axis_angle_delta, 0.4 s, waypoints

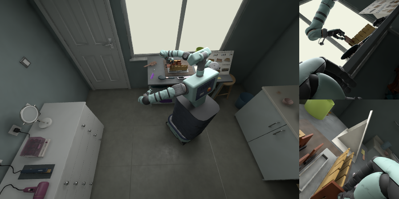R 574 -104 908, -7 -13 -99, -58 -80 14, 0, tips 12 32 104, 14 44 106, 6 37 53. L 463 296 706, 35 -60 -71, -24 68 -69, 18, tips 13 -24 105, 18 -55 105, 3 -55 106. Base. Camera -398 812 1996, 49 -28 -82, -54 -84 -4

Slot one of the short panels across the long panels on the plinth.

right position: 0.0 -0.1 -0.9; rotation: 0.25 -0.84 -0.47 0.9; gripper: 0.0; thumb: 0.1 0.9 -0.3; index: 0.1 -0.8 -0.3; middle: 0.0 0.0 0.0
left position: 0.0 0.0 0.0; gripper: 1.8; thumb: 0.0 0.0 0.0; index: 0.0 -0.1 0.0; middle: 0.0 0.0 0.0
base: 0.0 0.0 0.0
